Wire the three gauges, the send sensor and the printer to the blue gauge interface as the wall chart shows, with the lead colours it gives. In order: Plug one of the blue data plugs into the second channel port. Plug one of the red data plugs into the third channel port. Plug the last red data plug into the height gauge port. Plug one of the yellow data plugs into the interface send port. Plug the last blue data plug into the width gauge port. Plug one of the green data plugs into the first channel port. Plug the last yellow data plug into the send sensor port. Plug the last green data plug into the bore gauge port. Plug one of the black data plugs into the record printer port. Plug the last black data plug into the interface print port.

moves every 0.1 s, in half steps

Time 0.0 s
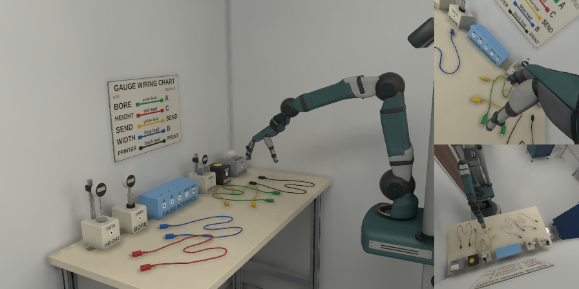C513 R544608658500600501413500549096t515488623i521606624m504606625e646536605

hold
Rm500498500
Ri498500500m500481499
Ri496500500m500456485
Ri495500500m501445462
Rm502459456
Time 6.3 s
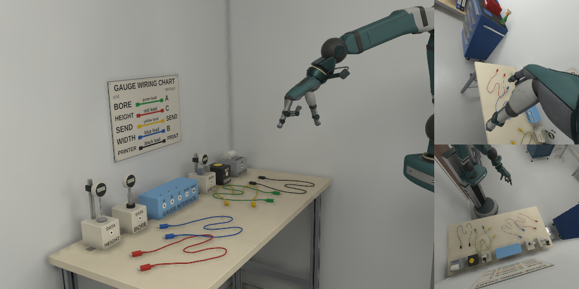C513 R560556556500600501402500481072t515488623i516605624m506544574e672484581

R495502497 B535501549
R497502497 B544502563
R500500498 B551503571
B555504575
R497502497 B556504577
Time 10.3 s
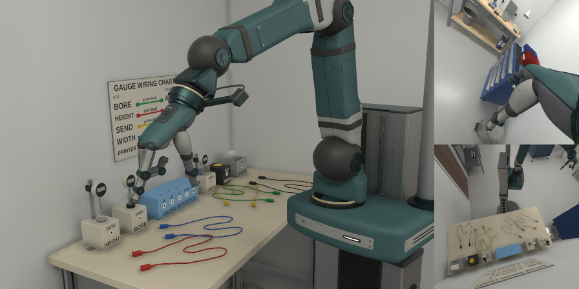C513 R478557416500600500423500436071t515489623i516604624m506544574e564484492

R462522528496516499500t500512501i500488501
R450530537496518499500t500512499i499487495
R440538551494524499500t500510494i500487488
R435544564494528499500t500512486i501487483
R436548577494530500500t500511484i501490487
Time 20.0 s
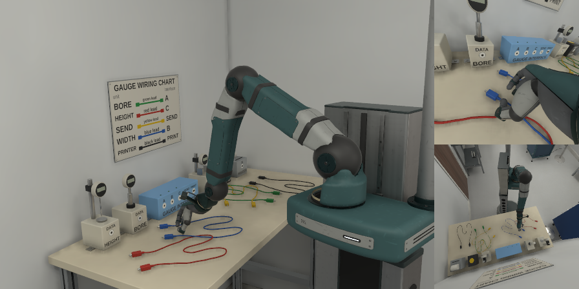C513 R464651588451587488476500597016t517525606i517568608m506544574e520524548

R513490497
hold
hold
hold
hold
R492506500t500501500i500498499
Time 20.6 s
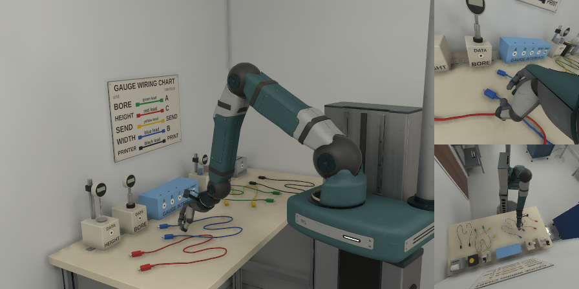C513 R465650588451587488477500597015t517526606i517568608m506544574e521522548

R484514500500498500500t501504499i501495498m500500498
R478522499500496500500t500501499i500498499m499500500
R478524499t501505499i501495499m500500498
R482528498500498500500t500500501i500499500m500500501
R490532500t500499501i500502501
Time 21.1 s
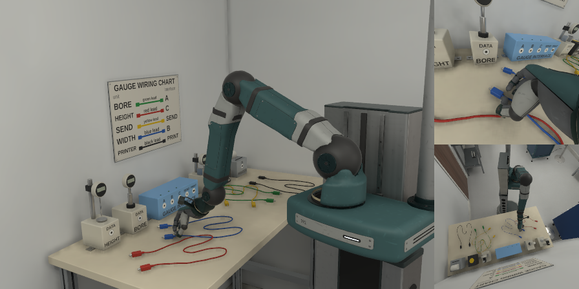C513 R460656588452587487475500597009t518530606i518563606m506543573e517528549

R496528499
R500520500
R500510500
hold
hold
Rt500505500i500495500
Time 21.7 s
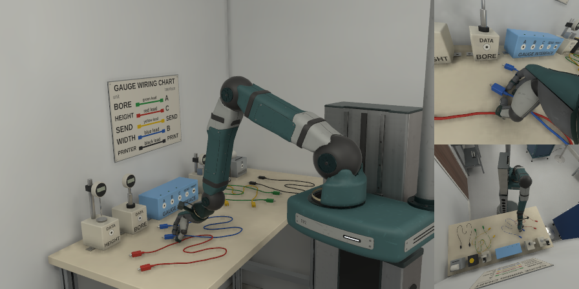C513 R460660588452587487475500597012t517528606i518566607m506544574e516532550

hold
hold
Ri501495500
hold
Rt499502500i500495500
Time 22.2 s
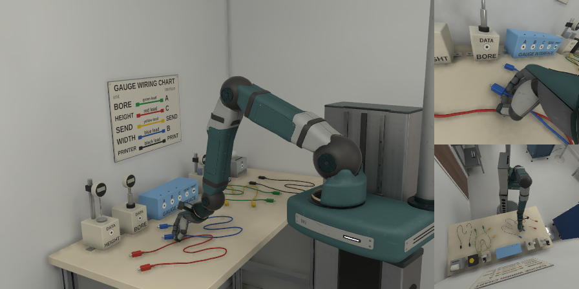C513 R460660588452587487475500597004t518532606i519559608m506543574e516532550

Rt499503500i500495500
Rt499502500i500498500
Rt500508496i501492496m500500499
Rt501517491i503485490m500500497
Rt503523486i505479485
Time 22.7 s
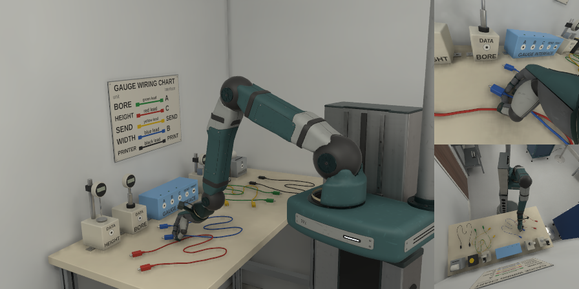C513 R460659588452587487475500597003t518533607i518557608m506544573e516532550

R500494498500500500500m500500497
R500482498m500500497
R500464500t502519488i504483488m500500497
R500452500t501515491i503486491m500500497
R500452500t501511494i502489494m500500497
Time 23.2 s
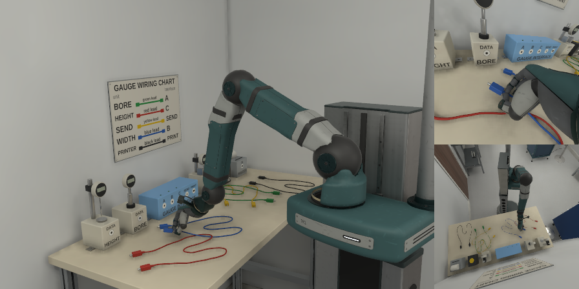C513 R460653588451586487475500597000t519538605i519553606m506544568e518526548

R500460500t500508496i501492496m500500497
R500474500i501491496m500500497
Ri502491495m500500497
hold
Rt501510495i499491495m500501498
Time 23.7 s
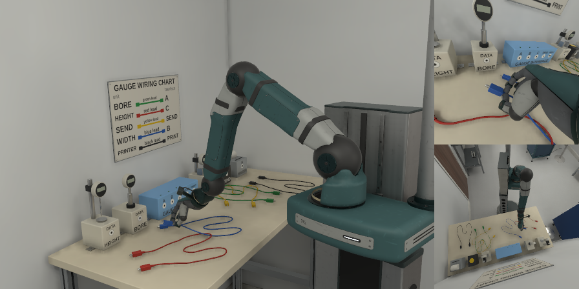C513 R460647588452587487475500597000t517538606i520553607m506544563e520522546

hold
hold
R504490509494504499500
R509480521488512497500
R517466533483518496500t502512493i502489493
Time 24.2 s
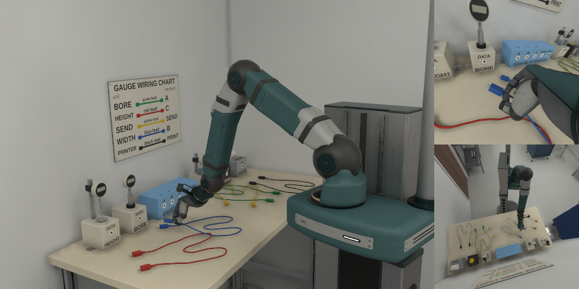C513 R461645590452586486478504598000t517538606i519552608m506545562e522520546

R523460541477524494500t502510494i502490494
R528454554471530493500t502512493i502489493
R532456562467536492500
R537468567467540492500t502514492i502487492
R537482567467540492500t503516490i503485490
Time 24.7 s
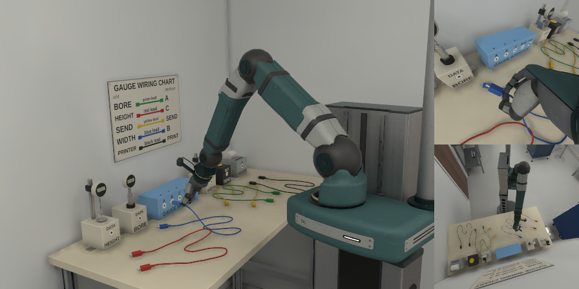C513 R468635603451584477507530595000t517538606i520552608m506545562e530513548

R537494567467540490500i502486491
R538502569467542490500t502514492i502488492m500501500
R538508569467542490500
R535512566470542488500t503516490i503486490
R523528565474536489500t503518488i503484488
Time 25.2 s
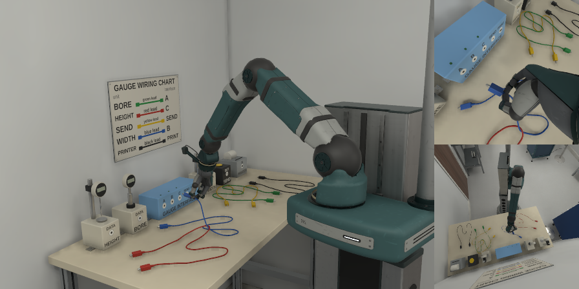C513 R477636620449581472543553573000t517538606i520552608m506546562e532521557

R507546562478530490500t504520487i504482487
R490554547487516495500t504522485i505481485
R478552530
R478540515500500500500
R483528510
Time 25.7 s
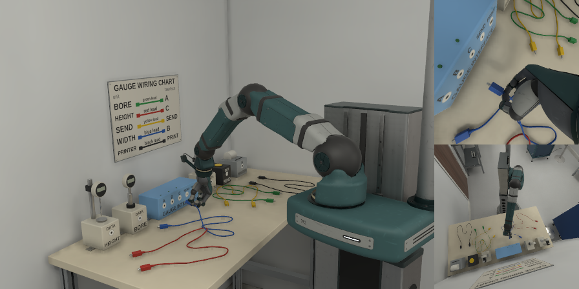C513 R474648630449580470555558560000t517538606i519551607m507546562e529539566

R492514506t503521486i504482486
Rt503517490i504485490m500500499
Rt502513493i502488493
R500500500t502511494i502490494
hold
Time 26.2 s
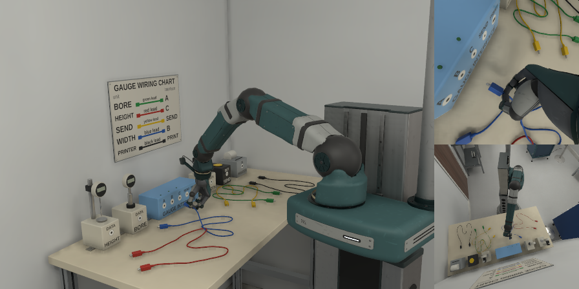C513 R473650631448580470555558560000t517538607i520552608m507546561e528542566

Rm500500501
hold
hold
R488500507500494500500
R475500517500490498500
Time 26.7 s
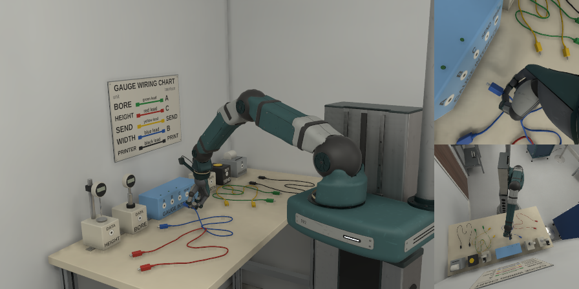C513 R472650632449580469554558562000t517538607i519552608m507546562e528543566

R465500524502486499500
R464500528502486499500
R468498523502488500500t502514492i502487491
R475498517502492500500t503516491i503486490
R485498511502494500500
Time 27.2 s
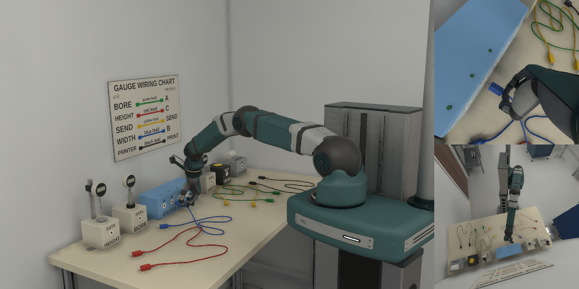C513 R464649638453581465547557567000t517538607i519552608m507546562e525555568

R492500506t502511494i502489493
R493500502
R493500502
R495498503
R495498505t502513493i503488492
